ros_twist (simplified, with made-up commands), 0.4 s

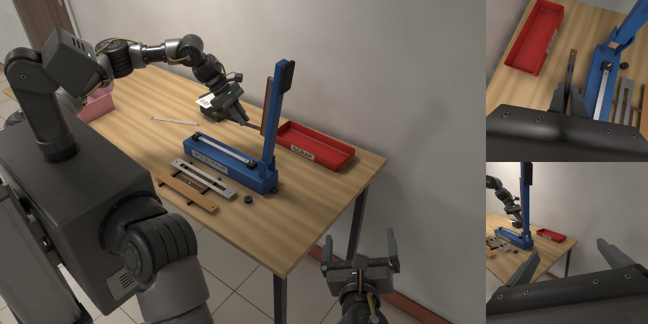R 396 -449 1032, 84 54 -7, 53 -78 33, 110. L 655 150 928, 19 -54 -82, -98 -18 -11, 13. Base. Camera -113 -686 1683, 52 57 -64, 71 -70 -6

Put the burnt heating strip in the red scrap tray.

right_twist: {linear: {x: -0.003, y: -0.003, z: 0.001}, angular: {x: 0.00, y: 0.00, z: 0.00}}
right_gripper: {position: 0.110}
left_twist: {linear: {x: 0.004, y: -0.004, z: -0.001}, angular: {x: 0.00, y: 0.00, z: 0.00}}
left_gripper: {position: 0.000}
cmd_vel: {linear: {x: 0.164, y: -0.014}, angular: {z: -0.429}}
